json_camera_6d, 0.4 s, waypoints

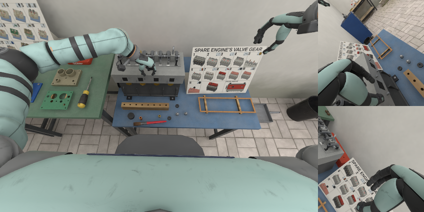R 338 -198 394, 0 42 91, -18 -89 41, 36, tips 12 15 104, 18 64 106, 3 63 105. L -51 -155 584, -1 41 91, -99 11 -6, 16, tips 13 -20 105, 13 -59 106, 5 -36 62. Base. Head 1 63. Camera 1444, 0 -42 -91
{"right": {"position": [0.338, -0.198, 0.394], "rotation": [-0.983, 0.168, -0.077, -0.185, -0.893, 0.410], "gripper": 0.036, "thumb": [0.012, 0.015, 0.104], "index": [0.018, 0.064, 0.106], "middle": [0.003, 0.063, 0.105]}, "left": {"position": [-0.051, -0.155, 0.584], "rotation": [0.120, 0.904, -0.409, -0.993, 0.106, -0.055], "gripper": 0.016, "thumb": [0.013, -0.020, 0.105], "index": [0.013, -0.059, 0.106], "middle": [0.005, -0.036, 0.062]}, "base": [0.000, 0.000, 0.000], "head": [0.021, 1.099]}

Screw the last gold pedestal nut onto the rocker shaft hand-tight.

{"right": {"position": [0.338, -0.199, 0.395], "rotation": [-0.983, 0.167, -0.077, -0.184, -0.893, 0.410], "gripper": 0.036, "thumb": [0.013, 0.016, 0.104], "index": [0.018, 0.063, 0.106], "middle": [0.003, 0.063, 0.105]}, "left": {"position": [-0.008, -0.022, 0.664], "rotation": [0.277, 0.874, -0.400, -0.961, 0.249, -0.121], "gripper": 0.015, "thumb": [0.012, -0.019, 0.105], "index": [0.013, -0.058, 0.105], "middle": [0.005, -0.036, 0.062]}, "base": [0.000, 0.000, 0.000], "head": [0.022, 1.098]}
